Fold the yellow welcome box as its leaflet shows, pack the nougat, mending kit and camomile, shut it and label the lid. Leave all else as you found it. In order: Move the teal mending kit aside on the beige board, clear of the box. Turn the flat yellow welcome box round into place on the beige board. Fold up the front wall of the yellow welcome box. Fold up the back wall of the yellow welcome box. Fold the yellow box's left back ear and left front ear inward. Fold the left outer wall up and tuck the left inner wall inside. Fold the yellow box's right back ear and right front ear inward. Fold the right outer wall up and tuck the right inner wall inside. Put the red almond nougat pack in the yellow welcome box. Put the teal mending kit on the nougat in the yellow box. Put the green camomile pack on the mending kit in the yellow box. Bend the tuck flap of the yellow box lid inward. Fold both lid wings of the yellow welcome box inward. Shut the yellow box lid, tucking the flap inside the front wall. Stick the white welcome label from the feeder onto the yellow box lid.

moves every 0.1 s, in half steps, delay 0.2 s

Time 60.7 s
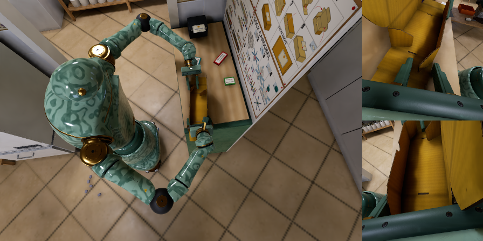C569 R508722334491559581599500511101e467680234 L503723380509556418401501489040e437674460

R500496500
hold
R498498496500508500500
R499498494500516500500
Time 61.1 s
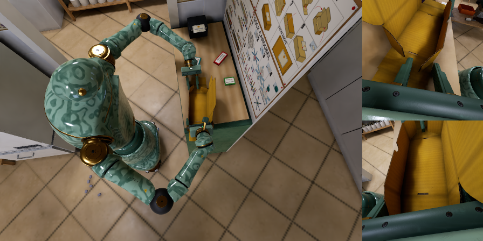C569 R508722334491559581599500511107e467679234 L503723379509556418401501489040e437674460

R500498491500520500500
R498498492500520500497
R500500496500514500496
R499502498
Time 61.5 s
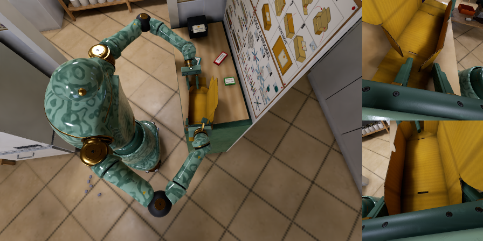C569 R508722333499559581600500501106e465679231 L503723380509556418401501489040e437674460

hold
hold
R500500500498500501497
R500500500498500501509
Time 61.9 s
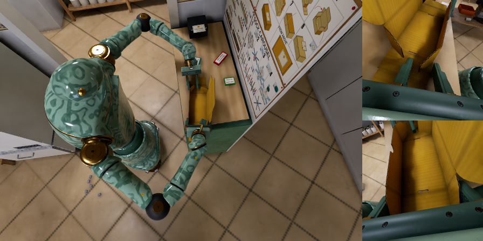C569 R508722332504558581600500495103e464678229 L503723380509556418401501489040e437674460

R500500500500500500497
hold
hold
hold
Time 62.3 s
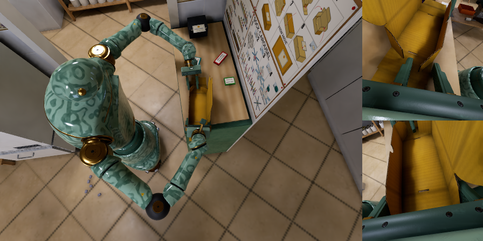C569 R508722332503559581600500495099e464678230 L503723380509556418401501489040e437674460

hold
hold
L504498516501516502500
L509494529501532502517
L519494522500524500500
